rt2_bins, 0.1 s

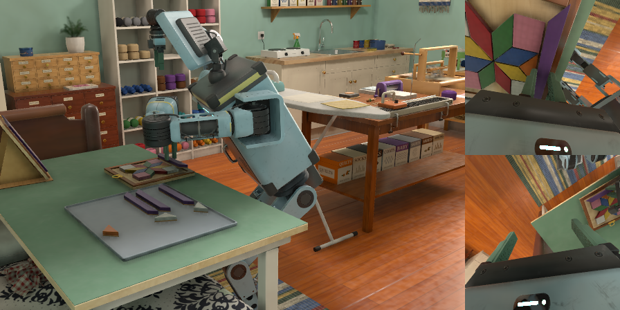R 293 -403 1196, 0 0 -100, 0 100 0, 110. L 320 -61 875, 0 0 -100, -94 -34 0, 23. Base. Camera 646 1889 1455, -28 -92 -28, -96 29 -1

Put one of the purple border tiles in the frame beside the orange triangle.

0 128 128 128 128 128 128 0 128 128 126 128 128 128 207 128 128 128
